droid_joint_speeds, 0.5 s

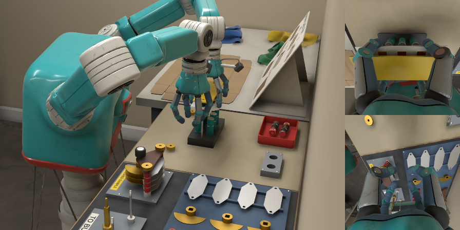R joints 139 78 -103 120 -52 86 -50, 363 -237 983, -1 -1 -100, 39 -92 0, 36, tips 0 -25 123, 24 0 123, 0 24 123, -24 0 123. L joints 124 38 -87 98 -60 82 24, 403 25 930, 0 0 -100, 54 -84 0, 101, tips 0 60 123, 59 0 124, 0 -55 123, -54 0 124. Torso joints 271. Base. Camera 401 -1384 1536, -7 90 -43, 100 8 1

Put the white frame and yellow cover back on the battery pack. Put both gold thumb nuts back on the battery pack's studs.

[0.00, 0.00, 0.00, 0.00, 0.00, 0.00, 0.00, 0.72, 0.000, 0.000, 0.000, 0.000, 0.000, 0.000, 0.000, 0.000, 0.000, 0.000, 0.000, 0.000, -0.03, 0.00, -0.02, 0.04, -0.04, -0.04, 0.03, 0.32, 0.000, 0.000, 0.000, -0.002, 0.000, 0.000, 0.000, 0.000, 0.000, 0.000, 0.000, 0.000, 0.000, 0.000, 0.000, 0.000]
